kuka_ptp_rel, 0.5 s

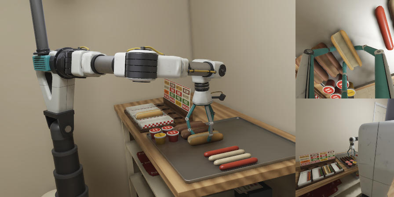R joints 79 96 -89 95 -89 78 -2, 373 -559 31, 1 3 -100, -100 -1 -1, 67, tips 0 -39 199, 37 22 199, -34 18 199. Torso joints 383. Base. Camera -625 -1296 504, 67 71 -23, 71 -70 -10

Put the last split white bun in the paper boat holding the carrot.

PTP_REL {A1 2.08, A2 0.89, A3 4.99, A4 0.92, A5 0.47, A6 7.04, A7 0.23}
GRIP(50.4)
SET_index({index_x 0.1, index_y 0.1, index_z 0.7})
SET_middle({middle_x 0.9, middle_y 0.2, middle_z 0.8})
